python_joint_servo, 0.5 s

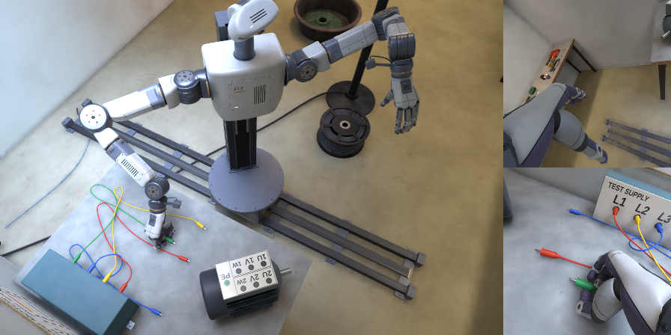R joints 92 82 -122 115 -152 47 -63, 506 -420 -4, 25 26 -93, 71 -70 0, 10, tips 18 29 106, 17 65 108, 7 43 74, -10 40 66, -21 39 59. L joints 13 109 20 111 105 -79 27, 428 401 388, 0 0 -100, -100 0 0, 96, tips 15 12 123, 21 -106 124, 4 -106 125, -13 -107 122, -28 -104 102. Torso joints 632. Base. Camera 1047 -225 1289, -51 13 -85, 25 97 -1
right.servo_j([1.598, 1.428, -2.127, 2.008, -2.650, 0.827, -1.099])
right.gripper.move(0.010)
right.move_thumb(0.018, 0.029, 0.106)
right.move_index(0.017, 0.065, 0.108)
right.move_middle(0.007, 0.043, 0.074)
right.move_ring(-0.010, 0.040, 0.066)
right.move_little(-0.021, 0.039, 0.059)
left.servo_j([0.228, 1.907, 0.355, 1.945, 1.829, -1.385, 0.477])
left.gripper.move(0.096)
left.move_thumb(0.015, 0.012, 0.123)
left.move_index(0.021, -0.106, 0.124)
left.move_middle(0.004, -0.106, 0.125)
left.move_ring(-0.013, -0.107, 0.122)
left.move_little(-0.028, -0.104, 0.102)
torso.move(0.632)
base.move(0.000, 0.000, 0.000)

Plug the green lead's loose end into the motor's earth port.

right.servo_j([1.594, 1.424, -2.129, 2.002, -2.653, 0.823, -1.095])
right.gripper.move(0.003)
right.move_thumb(0.018, 0.033, 0.106)
right.move_index(0.018, 0.059, 0.108)
left.servo_j([0.223, 1.910, 0.357, 1.943, 1.831, -1.382, 0.478])
